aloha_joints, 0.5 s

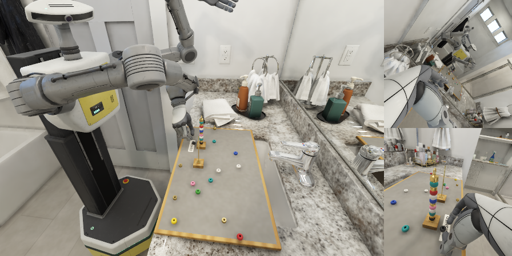R joints 107 17 -100 91 -94 103 10, 541 7 41, 42 -3 -90, -1 -100 3, 9, tips 17 33 122, 18 69 124, 7 47 81, -11 43 72. L joints 74 57 -2 119 68 -99 136, 609 230 551, 50 -85 -19, -77 -53 35, 104, tips 9 10 133, 25 -112 135, 7 -113 135, -11 -113 131. Torso joints 677. Base. Camera 716 -609 512, -23 80 -55, 97 26 -2
[1.293, 0.992, -0.041, 2.071, 1.183, -1.730, 2.382, 1.00, 0.009, 0.010, 0.133, 0.025, -0.112, 0.135, 0.007, -0.113, 0.135, -0.011, -0.113, 0.131, 1.859, 0.297, -1.743, 1.596, -1.646, 1.797, 0.176, 0.08, 0.017, 0.033, 0.122, 0.018, 0.069, 0.124, 0.007, 0.047, 0.081, -0.011, 0.043, 0.072, 0.677, 0.000, 0.000, 0.000]

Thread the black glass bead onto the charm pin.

[1.294, 0.992, -0.041, 2.070, 1.183, -1.730, 2.382, 1.00, 0.009, 0.010, 0.133, 0.025, -0.112, 0.135, 0.007, -0.113, 0.135, -0.011, -0.113, 0.131, 1.871, 0.291, -1.828, 1.580, -1.644, 1.711, 0.176, 0.08, 0.016, 0.033, 0.122, 0.018, 0.068, 0.124, 0.007, 0.047, 0.081, -0.011, 0.043, 0.072, 0.677, 0.000, 0.000, 0.000]
